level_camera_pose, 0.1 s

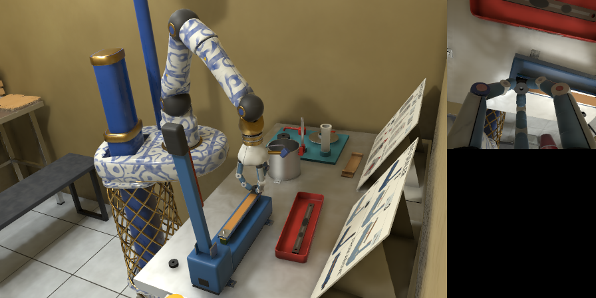R 38 628 980, 0 100 -1, -67 0 -74, 21, tips 0 -19 146, 16 9 145, -16 9 146. Base. Camera 1533, -4 45 89, 100 10 0
R509657495500600499433500426021t500500500i500500500m500500500 B500500500

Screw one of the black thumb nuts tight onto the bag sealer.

R509657495500600499407500464007t500510496i487493493m515491492
